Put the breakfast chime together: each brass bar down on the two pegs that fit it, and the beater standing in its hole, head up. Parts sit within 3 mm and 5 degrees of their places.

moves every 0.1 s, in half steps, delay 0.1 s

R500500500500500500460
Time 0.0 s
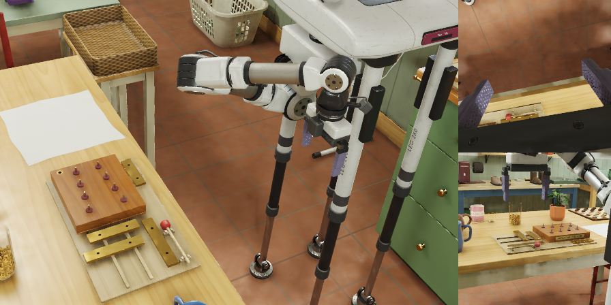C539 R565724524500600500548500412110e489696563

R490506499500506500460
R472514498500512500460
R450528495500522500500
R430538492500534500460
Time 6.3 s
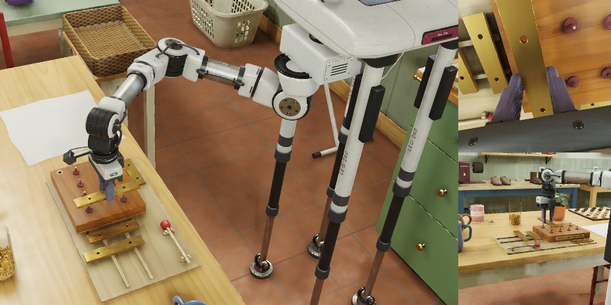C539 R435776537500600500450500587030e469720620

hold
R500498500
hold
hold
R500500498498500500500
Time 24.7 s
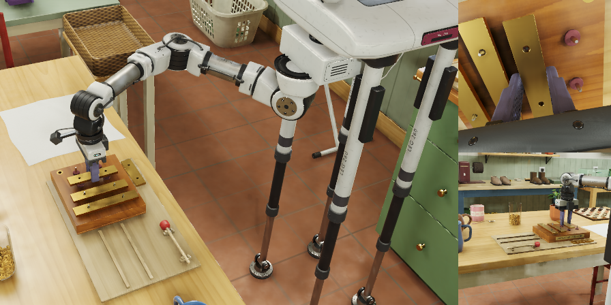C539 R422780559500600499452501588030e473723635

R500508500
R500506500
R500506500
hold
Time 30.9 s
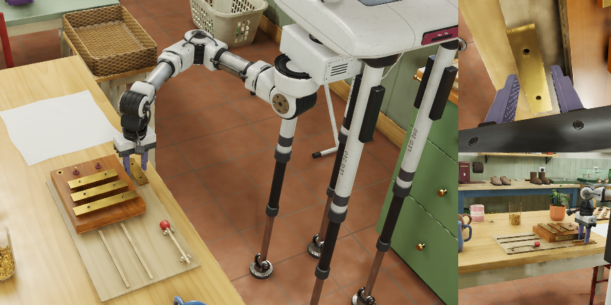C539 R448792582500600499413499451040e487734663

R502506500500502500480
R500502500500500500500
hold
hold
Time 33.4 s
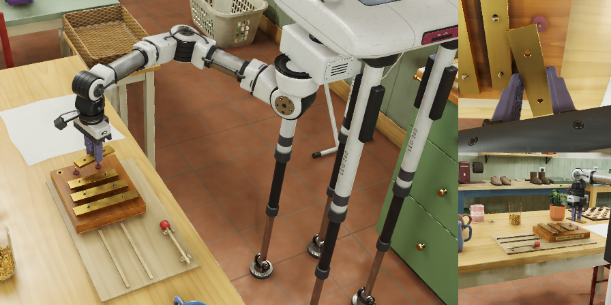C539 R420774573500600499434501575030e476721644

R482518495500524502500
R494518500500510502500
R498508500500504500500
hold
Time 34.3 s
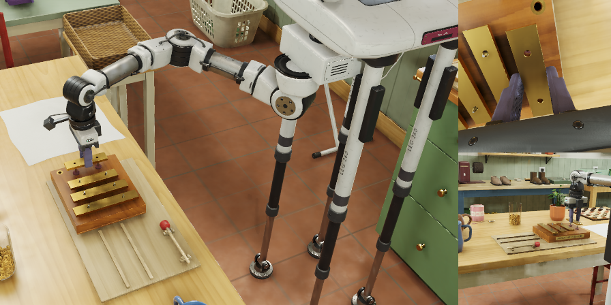C539 R415777571500600499452501588030e474723640

R502508498
R500510500
R500510500
R500508500
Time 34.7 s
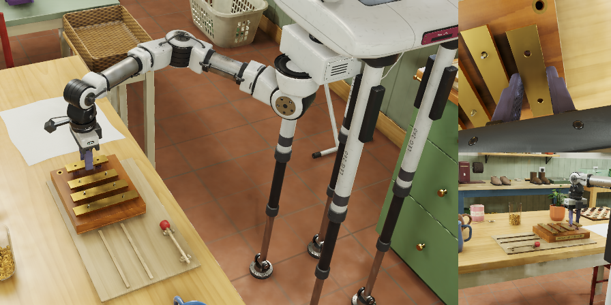C539 R416780571500600499452501588030e474724640

R500508500
R500508500
R500508500
R500504500
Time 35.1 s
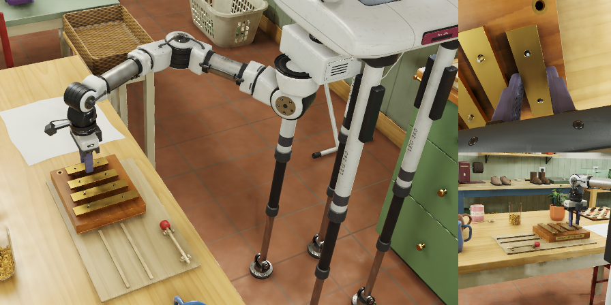C539 R416782571500600499452501588030e474725640

R500502500
R500502500500498500510
R500502500500498500508
R500500500500500500500
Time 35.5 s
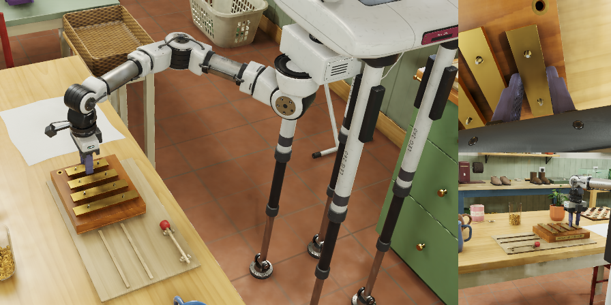C539 R415783571500600499452501587030e474725640

hold
hold
hold
hold
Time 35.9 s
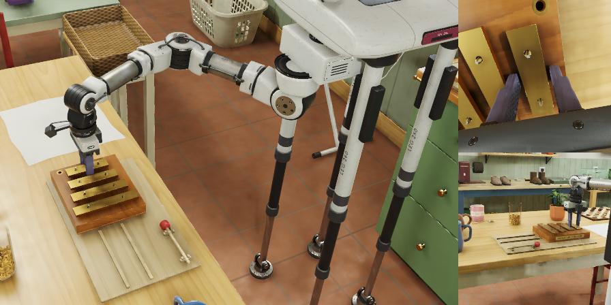C539 R415783571500600499452501587038e474725640

hold
R502482500
R504464498500502500493
R521454483498514496500
R542460467497530490500
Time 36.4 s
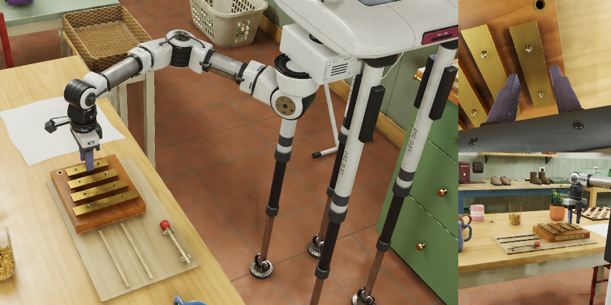C539 R416778570500600499453501588038e474723640

R563476452495544486500
R576492441495552482500
R580500437495554480500
R580502435493556480500
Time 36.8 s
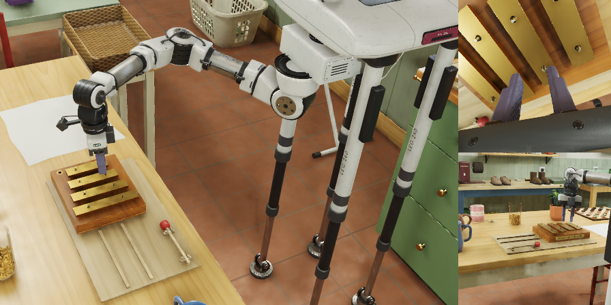C539 R431774559511599494485508599031e474721639

R580502435493556480500
R580500435493556480500
R580500435493556480500
R578500435493558480500
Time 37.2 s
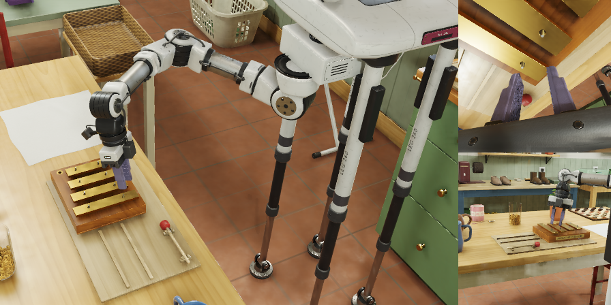C539 R448774545520596483528511595031e474721637

R578500435493558480500
R578500435493556480500
R578498433493556482500
R574502434493554482500
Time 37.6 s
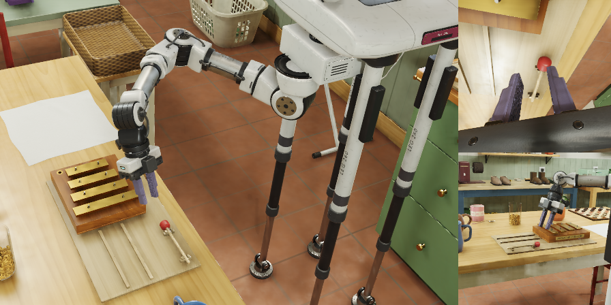C539 R465774531524592470566507574031e474720637

R564520444493546484500
R549538457495536486500
R528540476496522492500
R511534491
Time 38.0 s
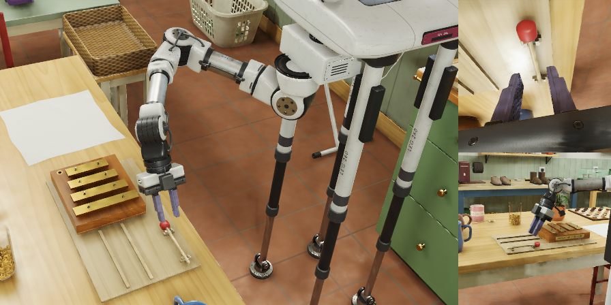C539 R478779520523588459587500550031e473719634

R502520500
hold
hold
hold
R502514492
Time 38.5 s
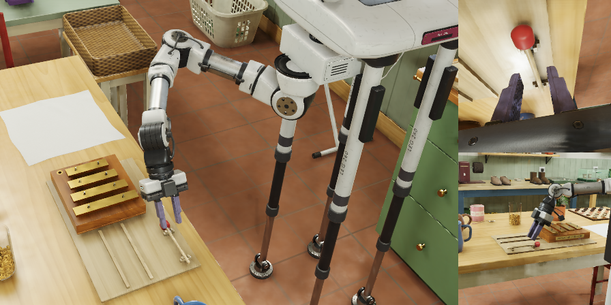C539 R478783520523588458587500549031e473720634

R505530484502500500500
R505538486
R500538494e494520494
R500526500e496520496
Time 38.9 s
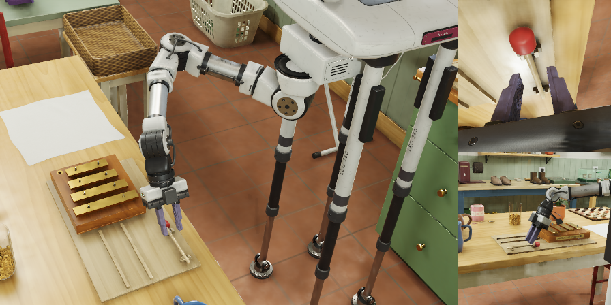C539 R479788518523588459587500549031e471722631

R500512500500500500469
hold
hold
hold
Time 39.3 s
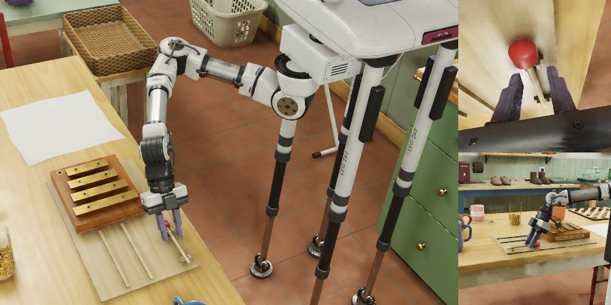C539 R479791518523588459587500549031e471724631

hold
hold
hold
hold
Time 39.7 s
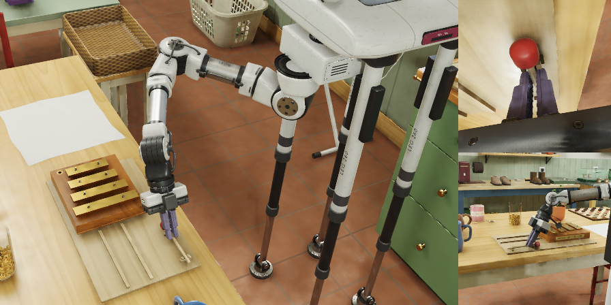C539 R479791518523588459587500549007e471724631

R498498500
R498480500
R496458502502500502500
R483430511507496508500
R463412522513492517500
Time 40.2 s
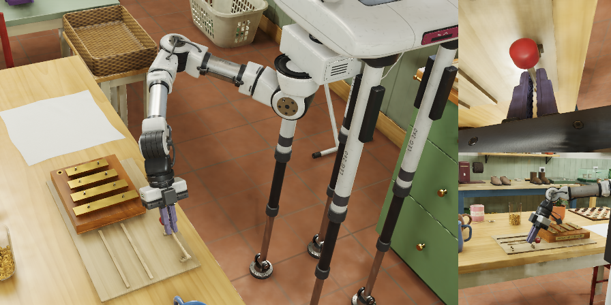C539 R478785518522589460587501549007e471722631

R438420536522486529500
R419438547532482538500e513442481
R413450549535480542500e501478478
R413458547535478544500e497490478
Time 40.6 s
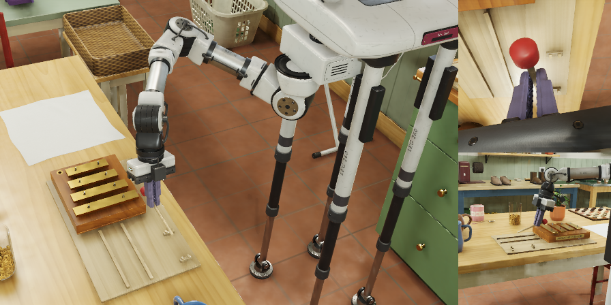C539 R464769526504598478580510559007e475708629

R419462545535478544500e495496478
R423462543537480546500e495502480
R427464540537480546500e501486480
R432466538535478546500e505480484
